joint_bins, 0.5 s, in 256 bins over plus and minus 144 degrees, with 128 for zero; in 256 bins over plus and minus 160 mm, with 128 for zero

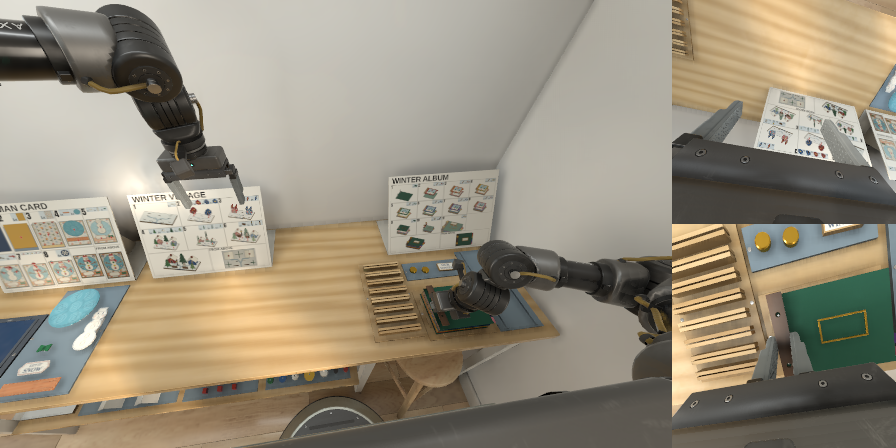R joints 50 62 -78 130 -72 -45 -32, 381 -349 69, 31 0 -95, -1 -100 0, 19. L joints 124 22 -120 91 -74 31 154, 563 220 379, 0 0 -100, 0 100 0, 110. Torso joints 803. Base. Camera 130 -10 714, 69 -9 -72, -12 -99 0

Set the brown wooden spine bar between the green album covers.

126 128 128 127 130 127 125 0 128 128 128 128 128 128 128 255 128 128 128 128
